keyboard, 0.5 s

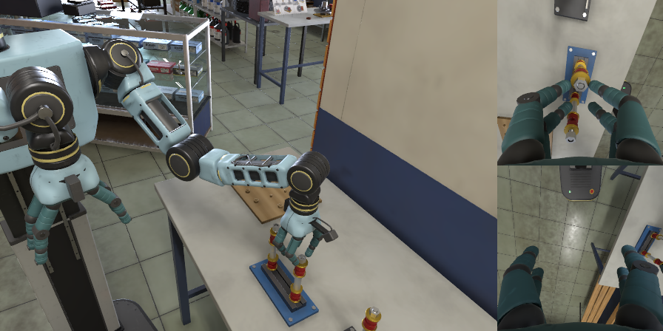R -252 410 407, 0 100 0, 74 0 67, 112, tips 19 -66 131, 19 66 131, -19 66 131, -19 -66 131. L 131 619 559, 0 100 -1, -79 0 -61, 24, tips 18 20 131, 19 -20 131, -19 -19 131, -19 20 131. Base. Camera 802, 2 57 82, 100 -3 0

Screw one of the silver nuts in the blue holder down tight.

L> a3 s17 q56 x5 thumb 0 -4 0 index 0 4 0 middle 0 4 0 ring 0 -5 0
